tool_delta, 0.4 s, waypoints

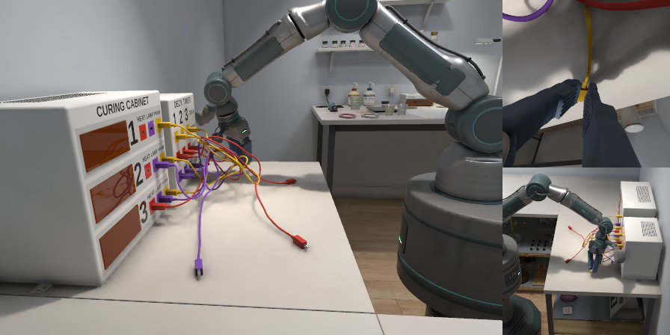R -34 274 963, 23 92 31, -64 -10 77, 10. Base. Camera 314, -1 30 96, 100 3 0

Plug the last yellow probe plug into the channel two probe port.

R488501482499501498490
